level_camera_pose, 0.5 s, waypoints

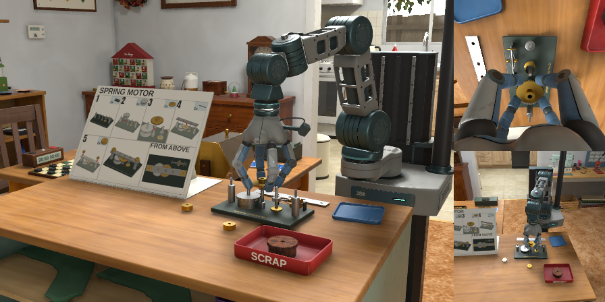R 88 341 1152, 0 100 0, -98 0 -18, 48, tips 0 -27 157, 29 0 157, 0 39 157, -38 0 157. Base. Camera 423, 0 23 97, 100 1 0
R522585538500600500402500482048t500500500i500500500m500500500r500500500 B500500500

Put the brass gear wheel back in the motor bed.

R522591538500600500402500482033t500509497i484498494m502482494r518498494
